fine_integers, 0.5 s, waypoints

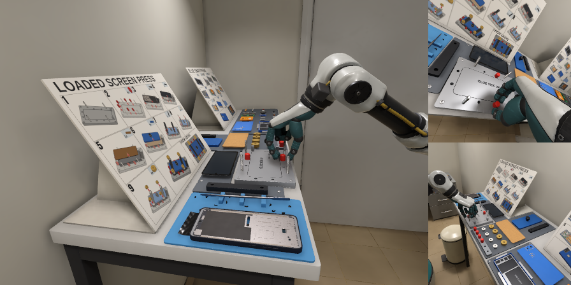R 516 -400 26, 0 -1 -100, 87 -49 1, 19, tips 15 30 124, 24 64 126, 7 64 125, -10 40 65, -22 40 58. Base. Camera 651 146 240, 7 -95 -31, -100 -6 -6
51625,-39982,2593,27056,15787,-54,1873,1523,3045,12421,2400,6408,12574,652,6429,12542,-985,4007,6492,-2191,3979,5850,0,0,0

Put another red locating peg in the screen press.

54265,-43973,5920,27449,15142,-58,1921,1524,2995,12493,2411,6465,12583,649,6493,12557,-986,4009,6570,-2115,3864,5922,0,-1,1
